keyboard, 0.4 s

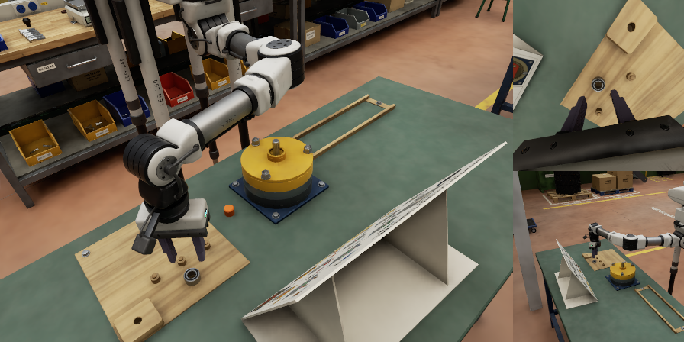R -172 521 410, 1 100 1, -100 1 2, 44. Base. Camera 591, -5 63 78, 100 8 0

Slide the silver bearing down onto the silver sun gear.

> a1 f6 s4
